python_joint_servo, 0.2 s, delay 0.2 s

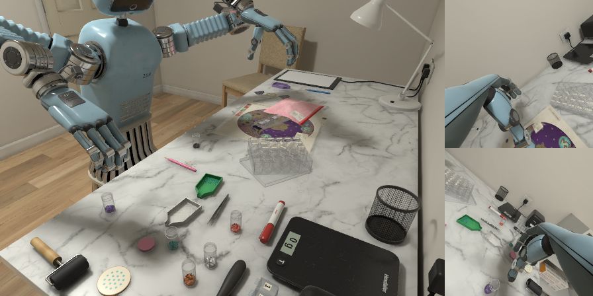R joints 73 142 -69 135 97 -26 24, 440 -386 155, -5 0 -100, 100 0 -5, 48, tips 16 54 128, 25 119 127, 6 118 127, -11 119 122, -27 122 106. L joints 98 77 -43 121 71 -92 64, 579 160 275, 0 0 -100, -100 0 0, 108, tips 16 -23 126, 25 -155 127, 6 -155 127, -11 -156 122, -28 -156 103. Torso joints 212. Camera 918 -703 483, -44 74 -51, 86 51 1
right.servo_j([1.273, 2.482, -1.207, 2.360, 1.701, -0.448, 0.426])
right.gripper.move(0.048)
right.move_thumb(0.016, 0.054, 0.128)
right.move_index(0.025, 0.119, 0.127)
right.move_middle(0.006, 0.118, 0.127)
right.move_ring(-0.011, 0.119, 0.122)
right.move_little(-0.027, 0.122, 0.106)
left.servo_j([1.703, 1.352, -0.750, 2.106, 1.241, -1.602, 1.110])
left.gripper.move(0.108)
left.move_thumb(0.016, -0.023, 0.126)
left.move_index(0.025, -0.155, 0.127)
left.move_middle(0.006, -0.155, 0.127)
left.move_ring(-0.011, -0.156, 0.122)
left.move_little(-0.028, -0.156, 0.103)
torso.move(0.212)

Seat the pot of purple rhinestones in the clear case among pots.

right.servo_j([1.197, 2.435, -1.392, 2.402, 1.254, -0.285, 0.726])
right.gripper.move(0.039)
right.move_thumb(0.016, 0.061, 0.128)
right.move_index(0.025, 0.115, 0.127)
right.move_middle(0.006, 0.116, 0.127)
right.move_ring(-0.011, 0.118, 0.122)
right.move_little(-0.027, 0.121, 0.106)
left.servo_j([1.702, 1.353, -0.750, 2.106, 1.240, -1.601, 1.110])
